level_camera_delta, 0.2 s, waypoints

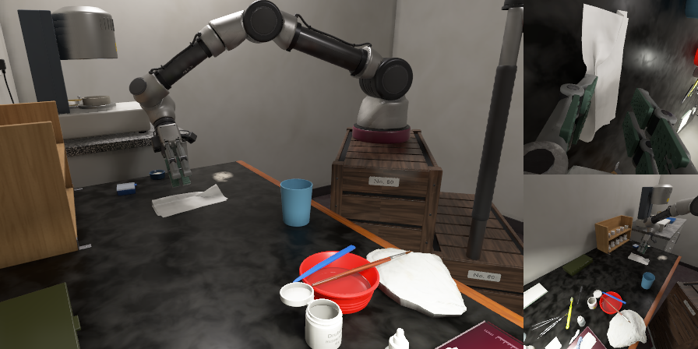R -232 308 935, 33 72 -61, 25 -69 -68, 42. Camera 376, -1 31 95, 100 3 0

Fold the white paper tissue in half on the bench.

R505496491520531495512
